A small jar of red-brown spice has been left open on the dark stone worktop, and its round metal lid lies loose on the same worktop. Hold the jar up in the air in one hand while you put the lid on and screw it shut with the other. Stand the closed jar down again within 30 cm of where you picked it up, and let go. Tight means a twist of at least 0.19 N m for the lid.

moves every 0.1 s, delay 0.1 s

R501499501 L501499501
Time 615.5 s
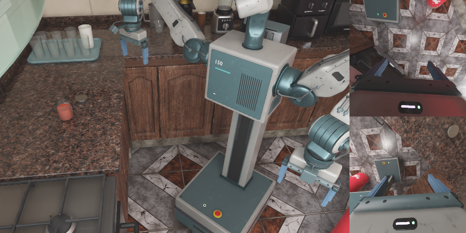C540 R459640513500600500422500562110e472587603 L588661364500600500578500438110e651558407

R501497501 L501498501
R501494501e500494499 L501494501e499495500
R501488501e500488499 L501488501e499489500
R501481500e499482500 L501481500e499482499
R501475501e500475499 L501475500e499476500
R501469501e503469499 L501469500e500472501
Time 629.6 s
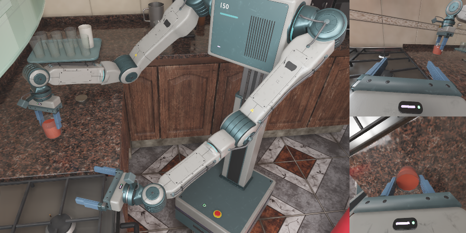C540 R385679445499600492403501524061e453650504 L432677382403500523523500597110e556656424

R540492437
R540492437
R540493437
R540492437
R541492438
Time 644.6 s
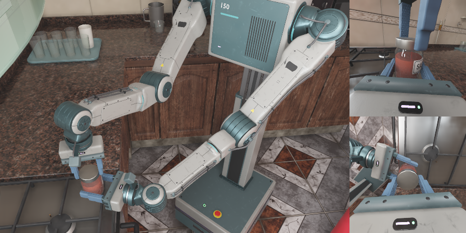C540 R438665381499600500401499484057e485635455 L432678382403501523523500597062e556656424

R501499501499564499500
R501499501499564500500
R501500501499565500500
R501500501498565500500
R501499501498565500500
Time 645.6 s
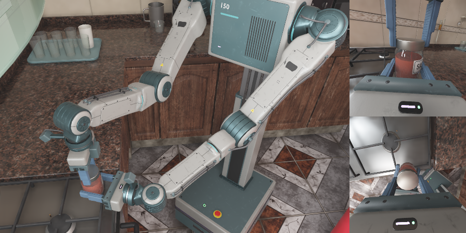C540 R438665381500600501505499600057e484634455 L432678382403500523523501597062e556656424

R501499501499538501500
R501499501499532501500
R501500501499530501500
R500500501499529501500
R500499501499529501500
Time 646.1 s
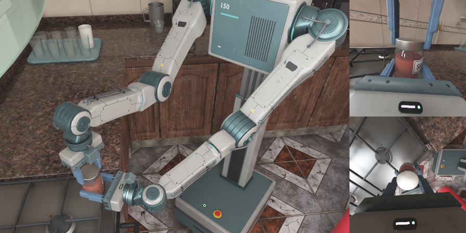C540 R438665381500600501561499579057e484634455 L432678382403500524524501597062e556656423

R500499501499529501500
R500499501499526501500
R501500501499520501500
R502498501500495500500 L501498501500499500500
L501498501
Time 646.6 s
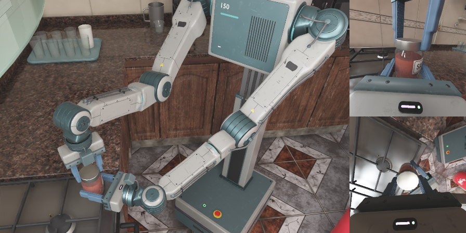C540 R438665381500600500581499558057e484634455 L432677382404500526526500596062e555655422

hold
hold
hold
L502498502499502500540
L502498501499501500540
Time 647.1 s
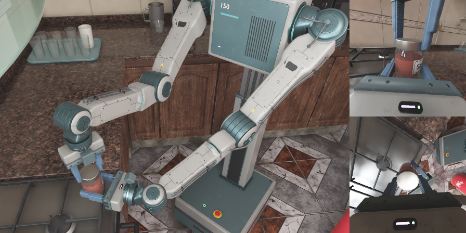C540 R438665381500600500577500564057e484635455 L432677382403500524524500597062e556656424

L501498502499501500540
L501498502500501500540
L502498502500501500519
hold
R496498502
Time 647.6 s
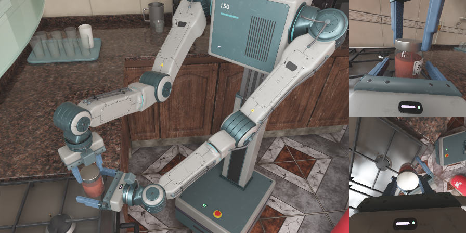C540 R438665381501600501576499565057e484634455 L432677382403500524524501597104e555656423

R484498504 L502498501
R469500511500501500500
R454505524499502499500
R446511539498503498500
R446518551498504497500
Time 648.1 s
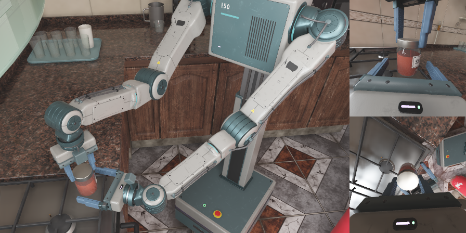C540 R430666383501600501576499565057e479632456 L432677382403500525525501597104e555656423

R450521560498505497500
R455521565498505497500
R459519568498504498500
R461517571499503499500
R464514573499502500500
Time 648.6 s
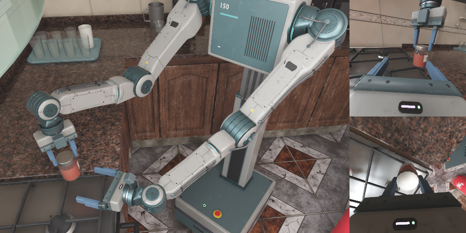C540 R410675406505600497580497560057e466641473 L432677382403500525525501597104e556656423

R466511575
R470508577
R473505579500499501500
R477501581501498502500
R481497582502497503500
